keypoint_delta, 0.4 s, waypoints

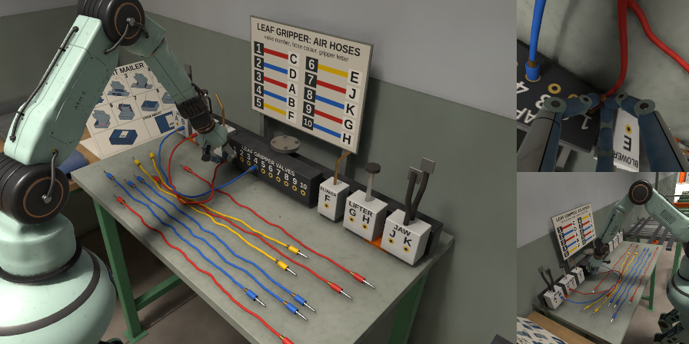R -105 697 1157, 32 89 31, -76 4 65, 5, tips 0 -14 144, 8 6 143, -1 8 142. Base. Camera 752, 0 54 84, 100 0 0

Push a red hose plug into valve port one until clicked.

R513502513512499492490500511t500523487i471482475m520482479
